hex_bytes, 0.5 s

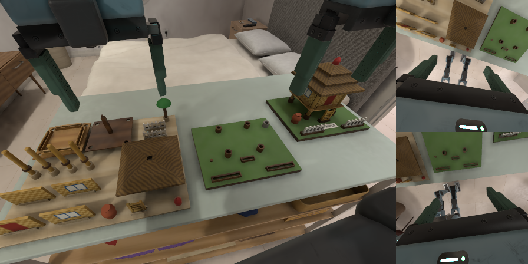R 200 130 234, 0 100 0, 95 0 31, 110. L -113 138 208, 0 100 0, 95 0 31, 110. Base. Head -18 46. Camera 468, 0 72 69, 100 0 0

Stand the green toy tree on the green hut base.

8008008008008008000008008008008008008000008D53FA74F800800
